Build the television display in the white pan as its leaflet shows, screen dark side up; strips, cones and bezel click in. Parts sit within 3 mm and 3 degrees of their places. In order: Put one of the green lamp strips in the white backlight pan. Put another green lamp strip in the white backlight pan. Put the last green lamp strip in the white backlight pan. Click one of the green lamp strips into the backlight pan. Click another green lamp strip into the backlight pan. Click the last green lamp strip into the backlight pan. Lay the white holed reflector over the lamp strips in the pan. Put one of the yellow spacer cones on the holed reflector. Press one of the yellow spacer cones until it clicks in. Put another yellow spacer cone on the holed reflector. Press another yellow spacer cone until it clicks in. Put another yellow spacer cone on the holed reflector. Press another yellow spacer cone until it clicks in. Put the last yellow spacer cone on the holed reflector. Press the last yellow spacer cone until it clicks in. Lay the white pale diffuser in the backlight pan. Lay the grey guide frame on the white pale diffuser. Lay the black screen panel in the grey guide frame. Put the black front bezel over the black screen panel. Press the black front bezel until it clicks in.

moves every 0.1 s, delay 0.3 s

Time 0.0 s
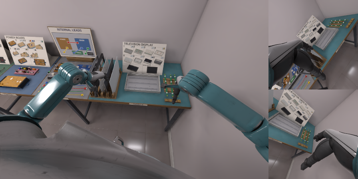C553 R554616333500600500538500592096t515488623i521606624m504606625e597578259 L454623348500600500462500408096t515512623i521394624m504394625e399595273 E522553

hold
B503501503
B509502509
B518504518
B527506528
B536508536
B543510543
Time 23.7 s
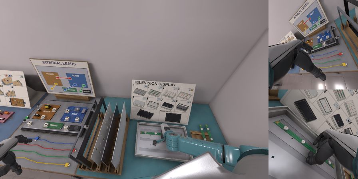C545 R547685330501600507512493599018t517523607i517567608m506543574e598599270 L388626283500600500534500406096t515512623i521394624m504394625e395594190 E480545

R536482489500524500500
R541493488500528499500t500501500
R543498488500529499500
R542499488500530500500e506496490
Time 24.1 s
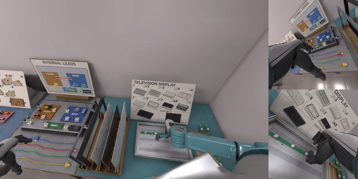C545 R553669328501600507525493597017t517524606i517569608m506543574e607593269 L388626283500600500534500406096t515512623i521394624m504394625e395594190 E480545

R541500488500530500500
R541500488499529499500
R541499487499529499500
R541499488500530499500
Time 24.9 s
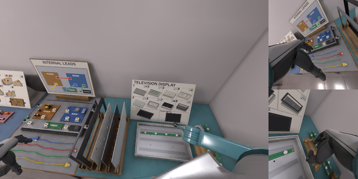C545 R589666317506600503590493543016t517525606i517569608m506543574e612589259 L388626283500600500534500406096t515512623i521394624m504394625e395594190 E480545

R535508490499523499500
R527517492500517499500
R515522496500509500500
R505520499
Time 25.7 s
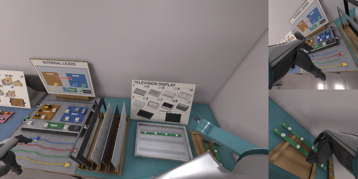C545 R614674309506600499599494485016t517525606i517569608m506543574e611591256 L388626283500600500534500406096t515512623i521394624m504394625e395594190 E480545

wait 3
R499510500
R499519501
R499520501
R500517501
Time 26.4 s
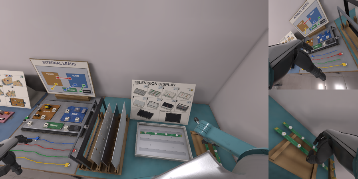C545 R614675310507600499599493486016t517525606i517569608m506543574e610592256 L388626283500600500534500406096t515512623i521394624m504394625e395594190 E480545

R500515500e494505505
R500512499
R500506500
hold
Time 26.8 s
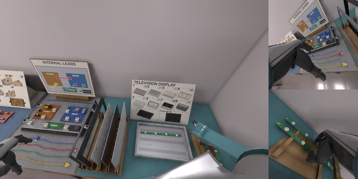C545 R614683310507600499599493486016t517525606i517569608m506543574e606596257 L388626283500600500534500406096t515512623i521394624m504394625e395594190 E480545

R500500500
Rt500502500i500497500
Rt500504500i500495500
Ri500495500
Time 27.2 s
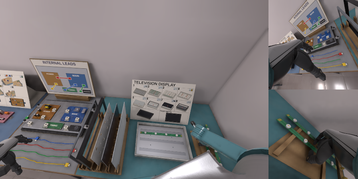C545 R614686310507600499599493486016t517525606i517569608m506543574e605597258 L388626283500600500534500406096t515512623i521394624m504394625e395594190 E480545

Rt500503500i500495500
Rt501502500i501495500
Rt501502500i501495500
Rt500502500i501494500
Rt500503500i501494500
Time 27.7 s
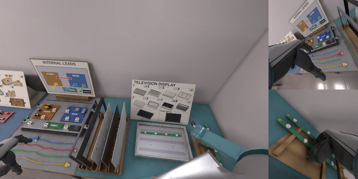C545 R614686310507600499599493486010t517529606i518564608m506543574e605597258 L388626283500600500534500406096t515512623i521394624m504394625e395594190 E480545

Rt500501500i500499499
Rt500501499i500498498
Rt500503498i500496497m500500497
Ri500497498
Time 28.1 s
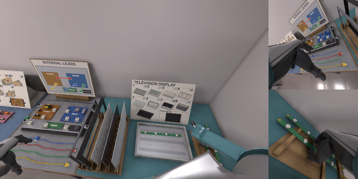C545 R614686310507600499599493486005t518531607i519558609m506543574e605597258 L388626283500600500534500406096t515512623i521394624m504394625e395594190 E480545

Rt500502499m500500497
Rm500500497
Rm500500497
Rm500500497
hold
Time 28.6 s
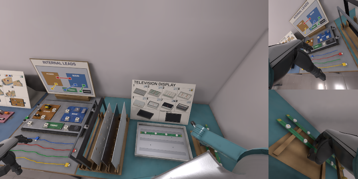C545 R614686310507600499599493486003t518533606i518558608m506544571e605597258 L388626283500600500534500406096t515512623i521394624m504394625e395594190 E480545

R500500500
R501494500
R501487500
R500479500t500502499i501495499
R499473500
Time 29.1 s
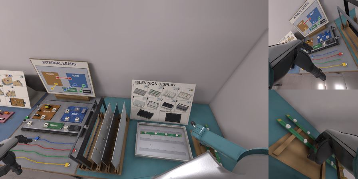C545 R614686310507600499599493486003t518533606i518558608m506544568e605597258 L388626283500600500534500406096t515512623i521394624m504394625e395594190 E480545

R494467501500497500500
R487465502500492500500
R475475503500483500500e512487501
R466489505500476500500e506493505
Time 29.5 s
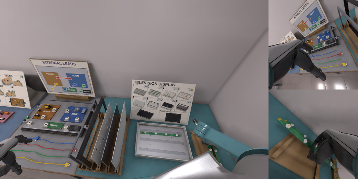C545 R614677310507600499599493486003t518533607i519558608m506544567e609593256 L388626283500600500534500406096t515512623i521394624m504394625e395594190 E480545

R462496505500474500500e501498505
R461497506500473500500e499500505
R462498505500472500500e499500506
R463499505500472500500e500500506
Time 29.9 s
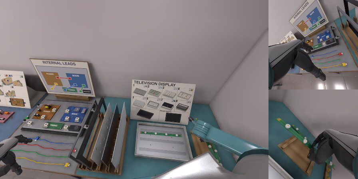C545 R604667311507600501599493509003t518533607i519558609m506544567e614588256 L388625283500600500534500406096t515512623i521394624m504394625e395594190 E480545

R463498505500473501500e499500506
R463498505500473501500e499500507
R464498505500473500500e499500508
R463498505500473500500
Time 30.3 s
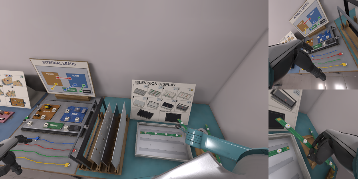C545 R588666314507600504587492548003t518533607i519558609m506544567e614588259 L388626283500600500534500406096t515512623i521394624m504394625e395594190 E480545

R462498506500473501500
R462499505500473501500
R463505504500475501500
R463513504500477501500
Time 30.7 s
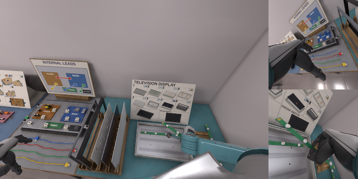C545 R572665316505600506561492579003t518533607i519558609m506544567e613588262 L388625283500600500534500406096t515512623i521394624m504394625e395594190 E480545

R468523502500482500500
R474530501500487500500
R481529500500491501500e484513502
R487521499500494501500
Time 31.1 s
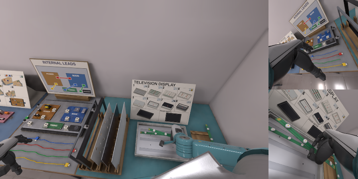C545 R555667318502600507527493596003t518533607i519558609m506544567e609591265 L388625283500600500534500406096t515512623i521394624m504394625e395594190 E480545

R493511499
hold
hold
hold
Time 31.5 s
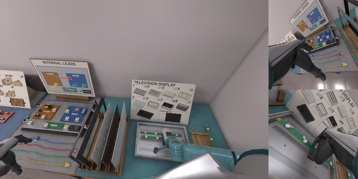C545 R546679319501600507512493599003t518533607i519558609m506544567e602598265 L388626283500600500534500406096t515512623i521394624m504394625e395594190 E480545

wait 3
R501507501
R501514502
R500515502
R500512501
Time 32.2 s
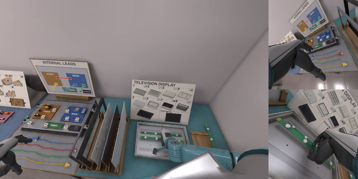C545 R545680318501600507511493599003t518533607i519558609m506544567e602598265 L388626283500600500534500406096t515512623i521394624m504394625e395594190 E480545

R500509500
R500507500i500497498
R500504500t500501499i500499499
Rt500499500i500501500
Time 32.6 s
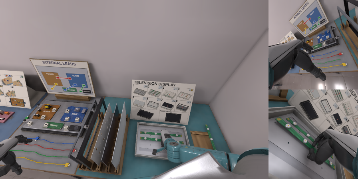C545 R546685319501600507511493599003t518533607i519558609m506544567e599600265 L388626283500600500534500406096t515512623i521394624m504394625e395594190 E480545

Rt500498501
Rt500497501i500502500
Rt500496501i500503500
Rt500493502i499508500m500500501
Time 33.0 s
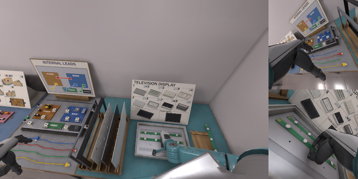C545 R546687319501600507511493599003t518533606i518558608m506544567e598601264 L388626283500600500534500406096t515512623i521394624m504394625e395594190 E480545

Rt500492503i499509500m500500504
Rt500492501i499507499m500500505
Ri500502500m500500505
Rt500495500i500499499
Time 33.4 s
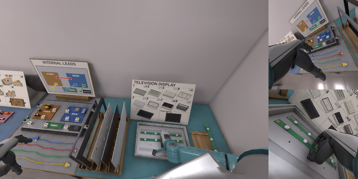C545 R546687319501600507512493599007t517531606i518562608m506544568e598601264 L388626283500600500534500406096t515512623i521394624m504394625e395594190 E480545

R500502499i500498500m500500502
hold
hold
R500500499t499497501i499502500
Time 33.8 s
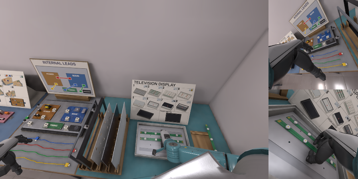C545 R546687319501600507512493599015t517525606i518567608m506543573e598601264 L388626283500600500534500406096t515512623i521394624m504394625e395594190 E480545

R500493499t499495502
R501484499
R501472500t500501500i500501500
R503464500500502500500t501504500e517486506
R516464498500509500500t501505499e520483504
R531469496500517500500
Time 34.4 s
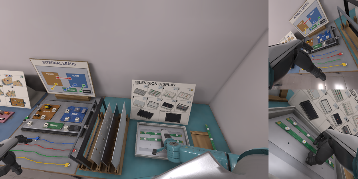C545 R546684319501600507512493599020t516521607i517568608m506543574e600600264 L388626283500600500534500406096t515512623i521394624m504394625e395594190 E480545

R542481495500523500500
R548493495500527500500
R550499495500529499500
R550499495500529499500
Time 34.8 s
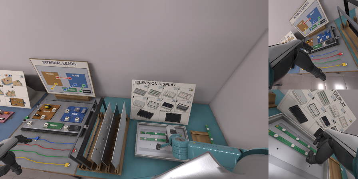C545 R553668318501600507524493597016t517525606i517569608m506543574e608593265 L388625283500600500534500406096t515512623i521394624m504394625e395594190 E480545

R549499495500529499500e509490495
R549499495500530499500
R548499495500530500500
R548499494499529500500
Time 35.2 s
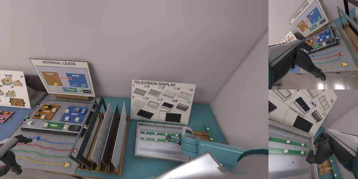C545 R574666316504600506561493579016t517525606i517569608m506543574e613588260 L388625283500600500534500406096t515512623i521394624m504394625e395594190 E480545

R549498495499529499500
R549498495500529499500e506492498
R550499494500529499500e506491499
R549500495500528499500
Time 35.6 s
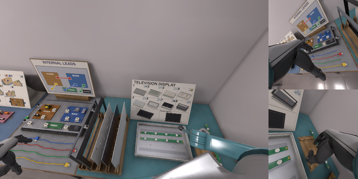C545 R595666313505600503589494544016t517525606i517569608m506543574e617584258 L388625283500600500534500406096t515512623i521394624m504394625e395594190 E480545

R542508496500523500500
R532517496500517500500
R518521498500509499500
R505520500500503499500
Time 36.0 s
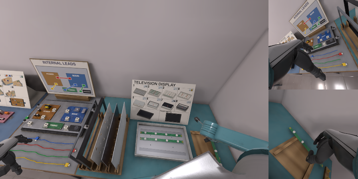C545 R616666311507600500600493502016t517525606i517569608m506543574e619581257 L388626283500600500534500406096t515512623i521394624m504394625e395594190 E480545

R500512501
hold
hold
R500500499
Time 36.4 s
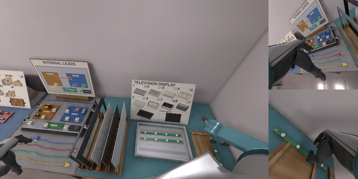C545 R625674310507600499599493486016t517525606i517569608m506543574e615586257 L388626283500600500534500406096t515512623i521394624m504394625e395594190 E480545

hold
hold
hold
R500510500
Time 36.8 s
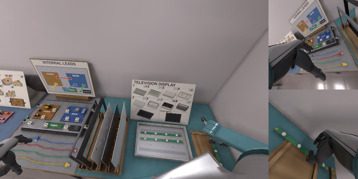C545 R625675310507600499599493486016t517525606i517569608m506543574e615586257 L388626283500600500534500406096t515512623i521394624m504394625e395594190 E480545

R500519501
R499520501
R499517500
R500515500500500500500
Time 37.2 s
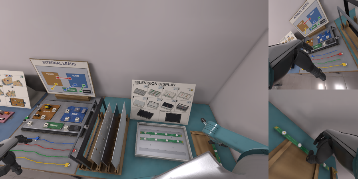C545 R625678310507600499599493486016t517525606i517569608m506543574e614587257 L388626283500600500534500406096t515512623i521394624m504394625e395594190 E480545

R500512500
R500506500
R500502500
hold
